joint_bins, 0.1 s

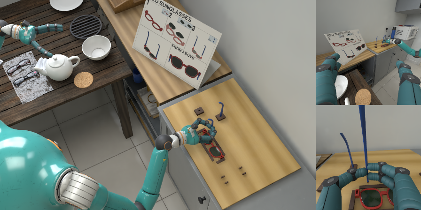R joints 34 31 12 114 -16 -64 130, 607 -480 890, 81 -53 -25, -54 -84 1, 0, tips 0 -11 129, 12 5 130, -12 5 130. L joints 46 62 18 97 -60 73 -137, 541 274 1068, 38 -90 -20, -93 -37 -5, 126, tips 0 75 145, 12 -74 147, -12 -74 147. Torso joints 390. Base. Camera -131 -727 2322, 43 30 -85, 53 -85 -3

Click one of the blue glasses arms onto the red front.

118 133 135 131 134 134 129 0 128 128 128 128 128 128 128 128 128 128 128 128 128 128 128 128 255 128 128 128 128 128 128 128 128 128 128 128 128 128
